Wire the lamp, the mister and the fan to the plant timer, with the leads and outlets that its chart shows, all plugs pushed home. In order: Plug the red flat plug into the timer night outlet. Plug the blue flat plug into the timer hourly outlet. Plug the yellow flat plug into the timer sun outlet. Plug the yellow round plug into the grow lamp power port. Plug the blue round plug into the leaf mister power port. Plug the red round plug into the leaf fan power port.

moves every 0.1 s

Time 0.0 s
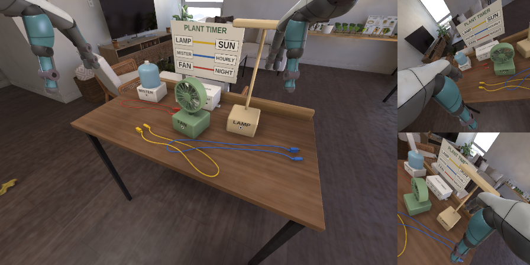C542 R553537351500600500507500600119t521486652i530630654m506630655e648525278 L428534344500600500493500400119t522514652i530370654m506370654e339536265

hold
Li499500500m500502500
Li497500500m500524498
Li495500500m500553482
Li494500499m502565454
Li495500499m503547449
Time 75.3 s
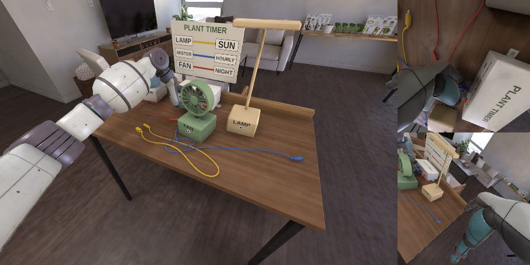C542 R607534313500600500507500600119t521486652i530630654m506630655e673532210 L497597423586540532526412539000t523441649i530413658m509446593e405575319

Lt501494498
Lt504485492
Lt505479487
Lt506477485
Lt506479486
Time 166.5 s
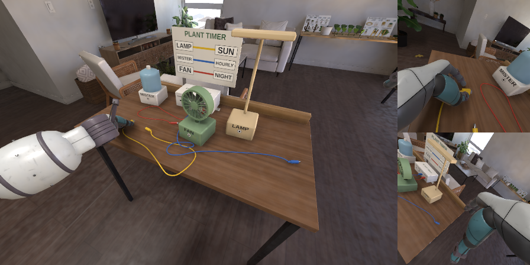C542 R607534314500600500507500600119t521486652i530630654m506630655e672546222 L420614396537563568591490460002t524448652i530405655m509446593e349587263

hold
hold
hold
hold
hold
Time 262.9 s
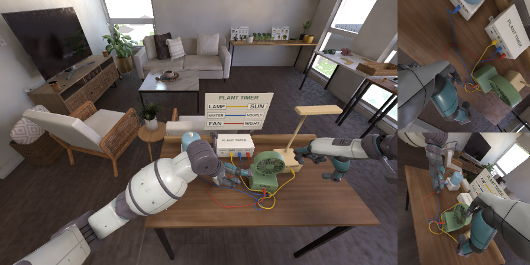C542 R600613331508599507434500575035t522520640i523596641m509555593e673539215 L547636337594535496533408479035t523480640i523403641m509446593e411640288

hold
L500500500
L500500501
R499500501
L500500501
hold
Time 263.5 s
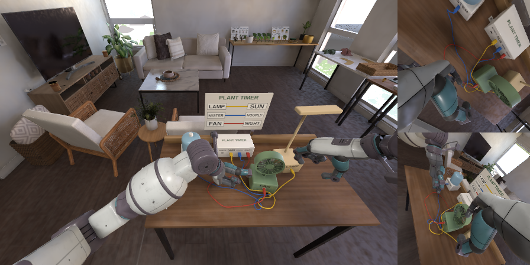C542 R599613332508599506434500575035t523520639i523596641m509555593e673540216 L547636337594534496533408479035t523480640i523403641m509446593e412640288

hold
hold
hold
hold
hold
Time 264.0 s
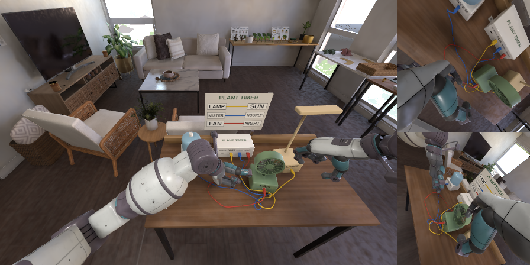C542 R599613332508599506434500575035t523520639i523596641m509555593e674540216 L547636337594534496533408479035t523480640i523403641m509446593e412639288

hold
hold
hold
hold
hold
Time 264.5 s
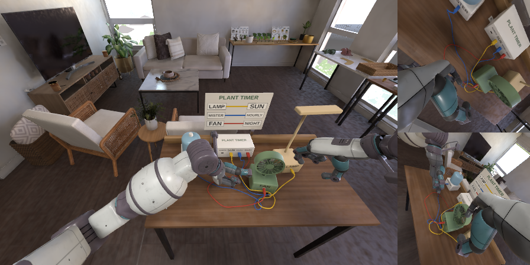C542 R599613332508599506434500575035t523520639i523596641m509555593e673540215 L547636337594534496533408479035t523480640i523403641m509446593e412640288

done
